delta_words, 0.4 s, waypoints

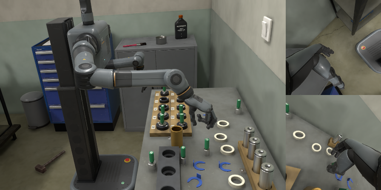R 194 576 930, -1 100 0, 94 1 -33, 39, tips 17 19 123, 26 75 125, 6 75 125, -13 40 66. L -108 767 1815, -61 78 14, -78 -62 1, 96, tips 17 13 122, 29 -106 123, 6 -107 125, -18 -107 121. Base. Camera 1543, -3 42 91, 100 8 0

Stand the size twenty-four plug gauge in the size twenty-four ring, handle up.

R right 12 down 20 near 53 cw 1t500500500i500500500m500500500r500500500 L right 0 B500500500
